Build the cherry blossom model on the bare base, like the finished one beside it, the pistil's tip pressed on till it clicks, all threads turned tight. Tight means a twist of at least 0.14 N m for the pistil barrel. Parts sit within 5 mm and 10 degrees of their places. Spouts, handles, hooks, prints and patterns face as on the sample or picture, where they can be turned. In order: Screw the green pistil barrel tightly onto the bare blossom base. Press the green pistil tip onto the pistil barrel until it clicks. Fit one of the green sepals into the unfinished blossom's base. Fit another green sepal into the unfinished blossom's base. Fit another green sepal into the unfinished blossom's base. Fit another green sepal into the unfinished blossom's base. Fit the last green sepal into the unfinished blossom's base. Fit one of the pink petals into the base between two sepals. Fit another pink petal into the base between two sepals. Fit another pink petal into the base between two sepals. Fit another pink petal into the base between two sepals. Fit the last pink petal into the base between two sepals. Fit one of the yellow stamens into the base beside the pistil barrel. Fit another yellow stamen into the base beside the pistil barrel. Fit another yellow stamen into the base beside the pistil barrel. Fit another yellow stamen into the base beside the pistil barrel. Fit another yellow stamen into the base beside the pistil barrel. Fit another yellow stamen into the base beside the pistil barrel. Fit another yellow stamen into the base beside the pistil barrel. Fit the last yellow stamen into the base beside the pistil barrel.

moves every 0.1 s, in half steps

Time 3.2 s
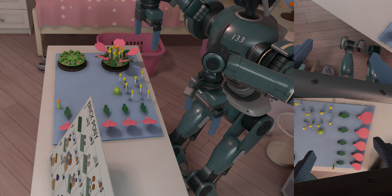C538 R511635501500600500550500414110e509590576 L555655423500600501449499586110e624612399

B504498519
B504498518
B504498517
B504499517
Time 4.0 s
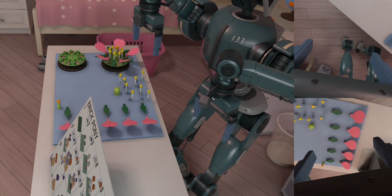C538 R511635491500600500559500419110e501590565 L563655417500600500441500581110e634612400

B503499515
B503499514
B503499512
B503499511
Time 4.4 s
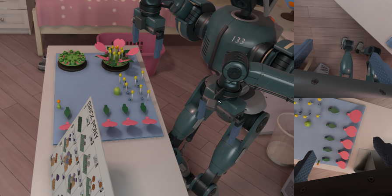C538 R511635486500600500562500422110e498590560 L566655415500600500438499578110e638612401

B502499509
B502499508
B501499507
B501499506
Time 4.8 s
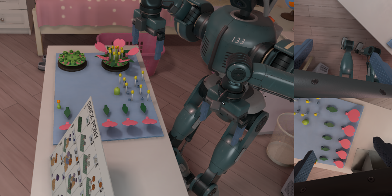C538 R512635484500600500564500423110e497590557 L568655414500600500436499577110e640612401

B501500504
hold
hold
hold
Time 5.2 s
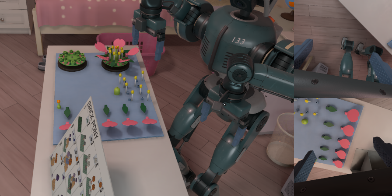C538 R512635483500600500564500423110e496590556 L568655413500600500436499577110e641612401

hold
hold
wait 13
R496524505500502500460
R494548511500504500460
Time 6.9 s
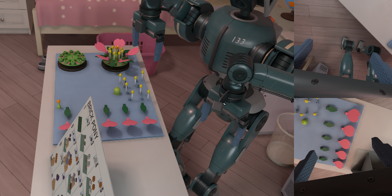C538 R511638484500600500563500423100e496591556 L568655413500600500436499577110e641612402

R485568525500510500460
R477576537500516500460
R467586554500522500461e478536558
R459590566500528500500e480540571
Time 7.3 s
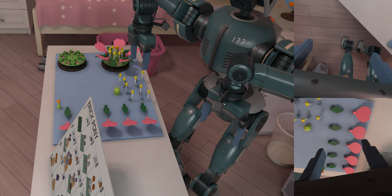C538 R506655493500600500553500415064e491598564 L568655413500600501436499577110e641612402

R456592574500532500500e484546579
R455594578500532500500e487552582
R452594581500534500500e494558582
R452594581500534500500e500558582
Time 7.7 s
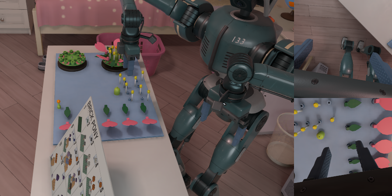C538 R497674510501600500531500405048e489608582 L568655414500600501436499577110e641612401

R456590576500532500500e507556574
R460586571500530500500e511552567
R465578560502524501500e511544554
R472570547501518503500
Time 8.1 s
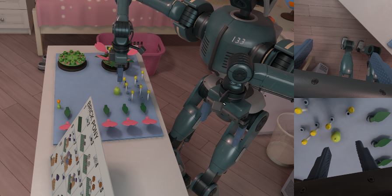C538 R489692524501600500512500401048e491619596 L568655414500600501436499577110e641612401

R482554530499512502500
R491536516500508500500e503524511
R496516507e501516504
Re500506500
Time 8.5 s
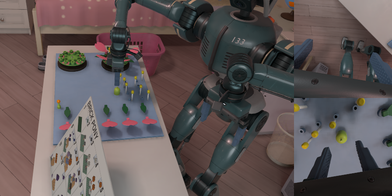C538 R487699527500600500507500400048e492625599 L568655413500600500436500577110e641613402

hold
hold
R504518501500500500492
R505536504
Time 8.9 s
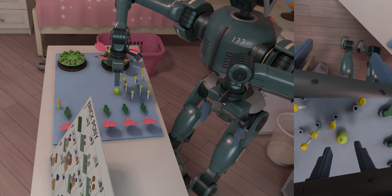C538 R488701527500600500507500400040e491625599 L568655413500600500436499577110e641612402

R503548505
R499548502499500502500
R500542500
R502530501
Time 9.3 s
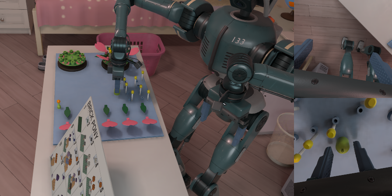C538 R488710528500600500507500400040e490628598 L568655413500600500436500577110e641613402

R500518500e498514499
R500510500e499514502
Re501508504
hold
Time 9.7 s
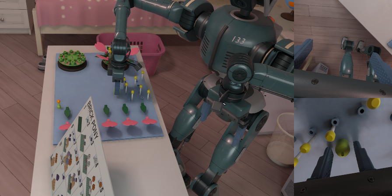C538 R488712528500600500507500400040e490630598 L568655414500600500436500577110e641612401

hold
R500500500500500500460
hold
hold
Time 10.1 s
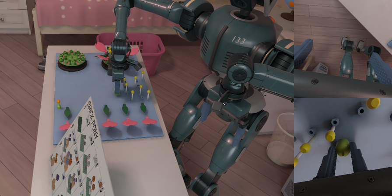C538 R488712528500600500507500400025e490630598 L568655413500600500436500577110e641612401

hold
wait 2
R496490505
R488480511
R468472527500498500500
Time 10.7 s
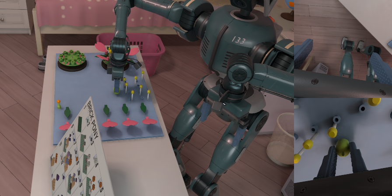C538 R487710529499600500507500400025e491630600 L568655413500600500436499577110e641612401

R446466547
R425464568501498498500
R410464580501496498500
R404464586500496500500
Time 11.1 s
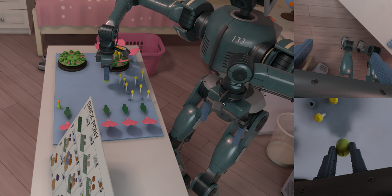C538 R472703542500600500509500400025e498631610 L568655414500600500436499577110e641612401

R403466588499496502500
R401468587502496501500
R401474587502496501500
R402484585502496501500
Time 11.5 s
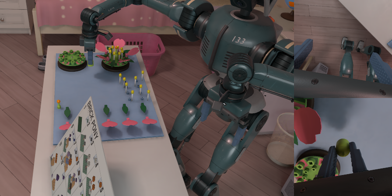C538 R452696560500600500511500401025e502632615 L568655413500600500436499577110e641612401

R404494586501496503500
R411502578501496503500
R420508568501496503500e482490473
R444512547
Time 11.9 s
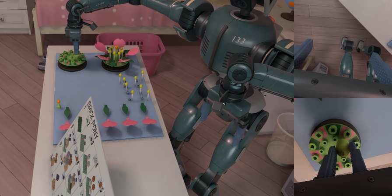C538 R433696577500600500514500401025e499631612 L568655414500600500436499577110e641612401

R466512527
R486510510
R495504503500498500500
hold
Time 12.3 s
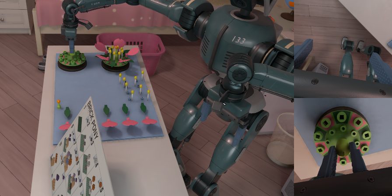C538 R429698581500600500515500401025e497631610 L568655413500600500436500577110e641612401

hold
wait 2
R500502500
R497506501
R497510501
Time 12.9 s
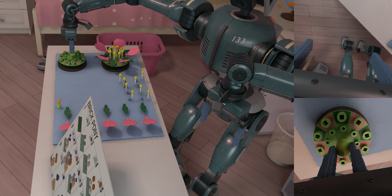C538 R429698581500600500515500401025e497631609 L568655413500600500436499577110e641612401

R498510499
R498510499
R500510500
R499510502
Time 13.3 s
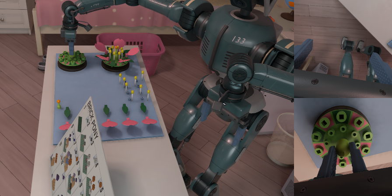C538 R428700581500600500515500401025e497631609 L568655413500600500436500577110e641612401

R499510502
R500510500
R500510500
R500510500
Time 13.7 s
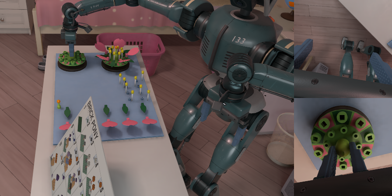C538 R428702581500600500515500401025e496631608 L568655414500600500436500577110e641612401

R500510500
R500510500
R500500500
hold
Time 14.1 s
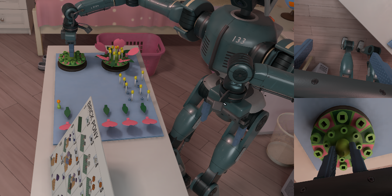C538 R428703581500600500515500401025e496631608 L568655413500600500436499577110e641612401

hold
hold
hold
hold
R501502498500524500500
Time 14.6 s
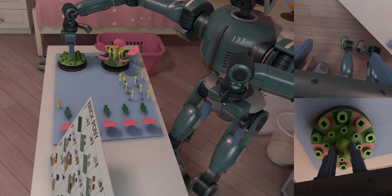C538 R428703581500600500514500401025e496631608 L568655414500600500436500577110e641612401

R501504498500550500500
R500504500500580500500
R500506500500596500500
R500506500500580500500
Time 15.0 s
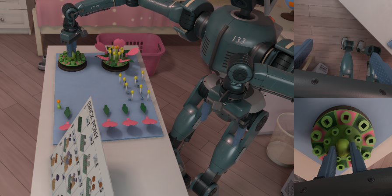C538 R428703581499600501458501409025e496632608 L568655413500600500436499577110e641612401

R500506500500554500500
R500506500498542499500
R500506500498540499500
R501506498500540500500
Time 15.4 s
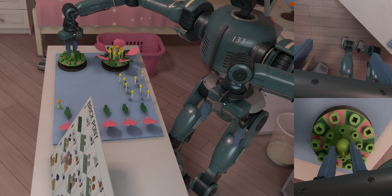C538 R428703581500600501432500427025e496632608 L568655413500600500436499577110e641612401

R501506498500542500500
R500506500498568499500
R500506500498596499500e501496498
R500506500498612499500
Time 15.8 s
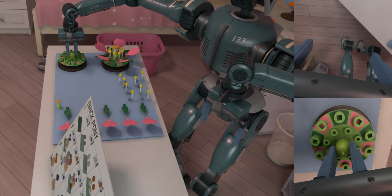C538 R428703581500600501404500473025e496632608 L568655413500600500436499577110e641612401

R501506498498610499500
R501506498498584499500
R500506500500556500500
R500506500500542500500
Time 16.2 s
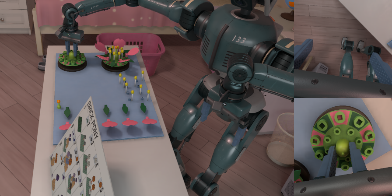C538 R428703581500600501404499527025e496632608 L568655413500600500436499577110e641612401

R500506500498538499500
R500506500498538499500
R500506500500544500500
R501508498500570500500
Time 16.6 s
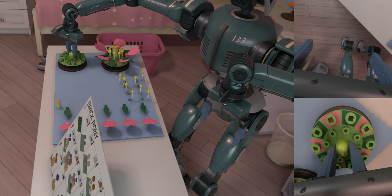C538 R428703581500600501417499555025e496632608 L568655413500600500436499577110e641612401

R501508498498596499500e499494497 Le502500501
R500508500498610499500
R500508500498614499500
R500508500498614499500
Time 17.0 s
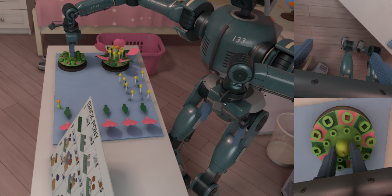C538 R428703581499600501480499598025e496631608 L569655413500600501436499577110e641612402

R501508498498616499500
R501508498498616499500
R501508498498616499500
R500508500498614499500
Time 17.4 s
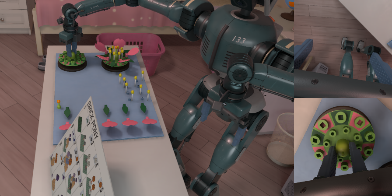C538 R428703581500600502559499581025e496631608 L568655413500600500436499577110e641612402

R500508500497614501500e503496499
R501508498497614501500e500494500
R501508498497614501500
R501508498497614501500
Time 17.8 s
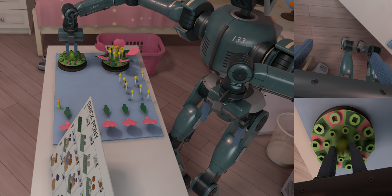C538 R428703581500600502599500512025e496631608 L568655414500600500436499577110e641612402

R500508500497616501500
R500506500497614501500
R500504500498610499500
R500504500500578500500
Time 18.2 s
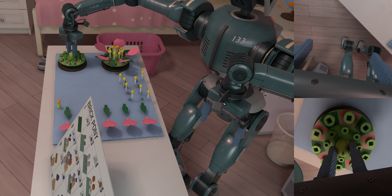C538 R428703581500600501579501439025e496631608 L568655413500600500436499577110e641612402

R501504498500544500500
R501504498500524500500
R500502500500520500500
R500502500500518500500
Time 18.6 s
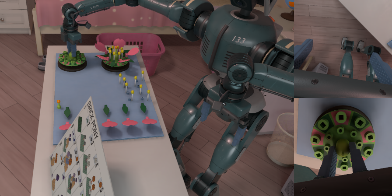C538 R428703581500600501566501425025e496631608 L568655414500600500436499577110e641612402

R500502500500518500510
R501502498500510500509
hold
hold
R500498500500498500500
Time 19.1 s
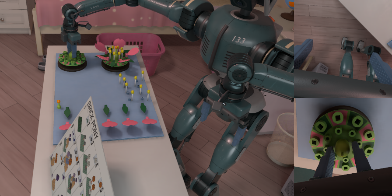C538 R428703581500600501562501421034e496631608 L568655413500600500436499577110e641612402

R499498502500478500500
R499498502500452500500e501494498
R500500500500422500500
R501498498500400500500
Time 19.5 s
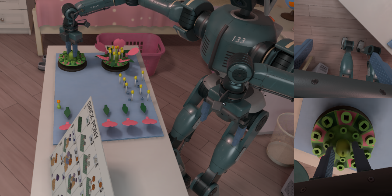C538 R428703581500600501584501445034e496630608 L568655414500600500436499577110e641612402

R500498500500390500500
R500498500500388500500
R500500500500388500500
R500500500502386501500
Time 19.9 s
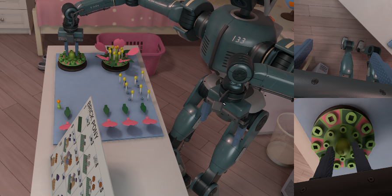C538 R428702581500600500598500522034e496631608 L568655414500600500436500577110e641612402

R499500502502384501500e500496500 Le502500501
R500500500500386500500
R500500500500386500500
R502502501500386500500
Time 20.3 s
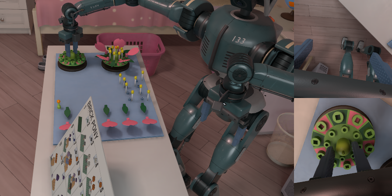C538 R428702581500600501550499587034e496631608 L568655413500600500436499577110e641612402

R502502501500386500500
R500500500500388500500
R500500500502386501500e501498498
R497500501499386502500
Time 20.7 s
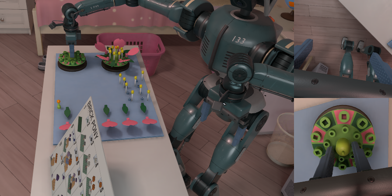C538 R429703581500600501470499595034e496631608 L568655413500600500436499577110e641612402

R498500499500388500500
R500500500500386500500
R500500500500386500500
R500500500500386500500e501498498
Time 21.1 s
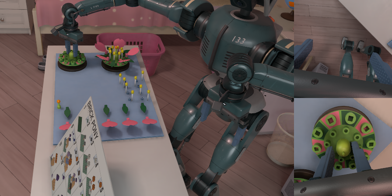C538 R428703581500600500410500544034e496632608 L568655413500600500436499577110e641612402

R500500500502386501500
R500500500500388500500
R501502503500386500500
R499500502500386500500
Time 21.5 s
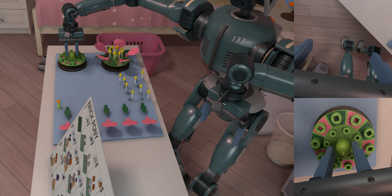C538 R428703581500600501407500463034e496632608 L568655413500600500436499577110e641612402

R500502500500386500500e501496498
R499502497500386500500
R499502497500386500500
R500504500502390501500
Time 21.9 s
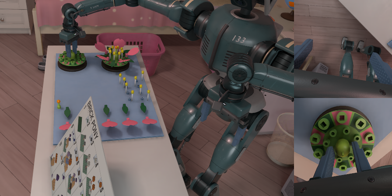C538 R428703581500600500463500407034e496632608 L568655413500600500436499577110e641611402

R500504500502408501500
R500502500500434500500
R500500500500466500500
R500500500500488500500
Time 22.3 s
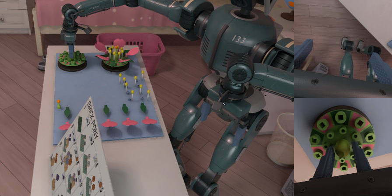C538 R428703581500600501513501401034e496632608 L568655413500600500436499577110e641611402

hold
R500500500500500500466
hold
hold
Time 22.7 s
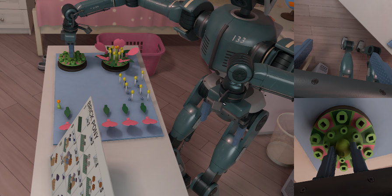C538 R428703581500600501514501401026e496632608 L568655414500600500436499577110e641611402

hold
hold
hold
R500502500500524500500
R500502500500550500500
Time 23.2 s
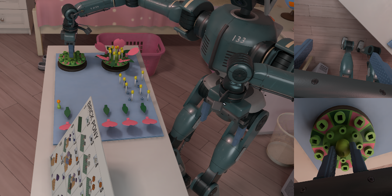C538 R428703581500600501502501400025e496632608 L568655414500600500436499577110e641611402

R500504500498578499500
R500506500498600499500e500494500 Le499500502
R500506500498612499500
R500506500498614499500
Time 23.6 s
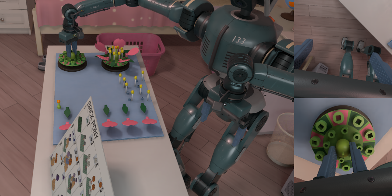C538 R428703581500600501436501423025e496631608 L569655413500600500436499577110e641611402

R500506500498612499500
R500506500500612500500
R500506500500614500500
R500506500499614502500
